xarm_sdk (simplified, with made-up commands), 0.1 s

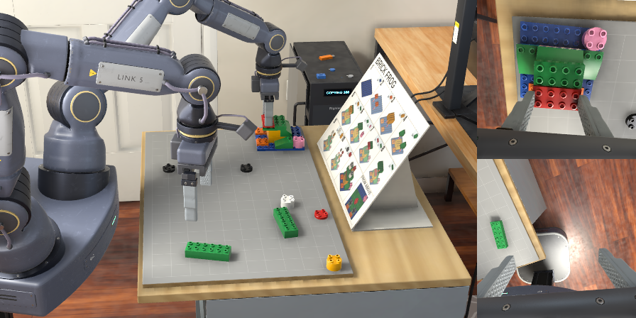R 421 -161 288, 0 0 -100, 0 -100 0, 110. L 443 589 85, 0 0 -100, 22 -98 0, 57. Base. Camera 689 -1326 1031, -15 86 -49, 99 17 1
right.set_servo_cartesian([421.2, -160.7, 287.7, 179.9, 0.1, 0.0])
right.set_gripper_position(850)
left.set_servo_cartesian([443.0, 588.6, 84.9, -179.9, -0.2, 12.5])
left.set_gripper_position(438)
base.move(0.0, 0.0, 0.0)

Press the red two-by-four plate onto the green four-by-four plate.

right.set_servo_cartesian([421.1, -161.3, 287.5, 179.9, 0.1, 0.0])
left.set_servo_cartesian([442.4, 587.7, 73.5, -179.9, -0.1, 12.5])
left.set_gripper_position(364)
base.move(0.0, -0.1, 0.0)
